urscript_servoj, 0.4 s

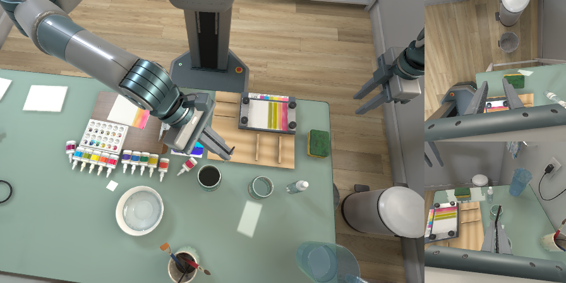R joints 104 11 -94 77 -72 52 -8, 713 157 233, 20 60 -77, 95 -32 0, 5. L joints 132 77 -122 103 -79 97 -64, 496 544 177, 0 0 -100, 100 4 0, 40. Torso joints 556. Base. Camera 863 145 770, -31 -5 -95, -12 99 -1
servoj([1.8072, 0.1978, -1.6440, 1.3353, -1.2495, 0.9152, -0.1418]) # right
rq_move(246) # right
servoj([2.3070, 1.3388, -2.1311, 1.7979, -1.3824, 1.6889, -1.1108]) # left
rq_move(175) # left
set_torso([0.556])
set_base([0.000, 0.000, 0.0000])

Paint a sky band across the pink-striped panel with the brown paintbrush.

servoj([1.6915, 0.2297, -1.6758, 1.2675, -1.2772, 0.8644, -0.2559]) # right
rq_move(255) # right
servoj([2.3093, 1.3389, -2.1300, 1.7966, -1.3812, 1.6921, -1.1119]) # left
set_torso([0.554])
set_base([0.000, 0.000, 0.0002])
